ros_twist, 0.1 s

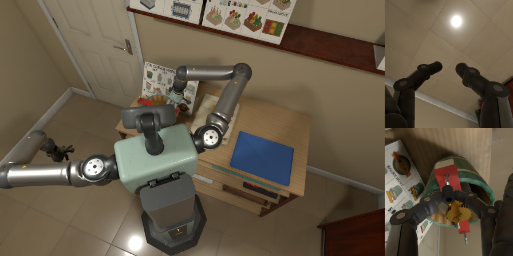R 467 -193 268, 12 14 -98, -64 77 3, 12, tips 0 -17 144, 23 87 141, 0 13 146, -23 78 145. L 420 545 52, 1 1 -100, -99 15 -1, 19, tips 0 19 145, 23 -102 129, 0 -17 147, -23 -103 129. Base. Camera -336 11 1327, 49 -20 -85, -34 -94 3

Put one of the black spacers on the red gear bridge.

right_twist: {linear: {x: 0.000, y: 0.003, z: -0.015}, angular: {x: 0.00, y: 0.00, z: 0.00}}
right_gripper: {position: 0.000}
right_thumb: {thumb_x: 0.000, thumb_y: 0.000, thumb_z: 0.000}
right_index: {index_x: 0.000, index_y: 0.000, index_z: 0.000}
right_middle: {middle_x: 0.000, middle_y: 0.000, middle_z: 0.000}
right_ring: {ring_x: 0.000, ring_y: 0.000, ring_z: 0.000}
left_twist: {linear: {x: 0.000, y: 0.000, z: 0.000}, angular: {x: 0.00, y: 0.00, z: 0.00}}
left_gripper: {position: 0.019}
left_thumb: {thumb_x: 0.000, thumb_y: 0.000, thumb_z: 0.000}
left_index: {index_x: 0.000, index_y: 0.000, index_z: 0.000}
left_middle: {middle_x: 0.000, middle_y: 0.000, middle_z: 0.000}
left_ring: {ring_x: 0.000, ring_y: 0.000, ring_z: 0.000}
cmd_vel: {linear: {x: 0.000, y: 0.000}, angular: {z: 0.00}}
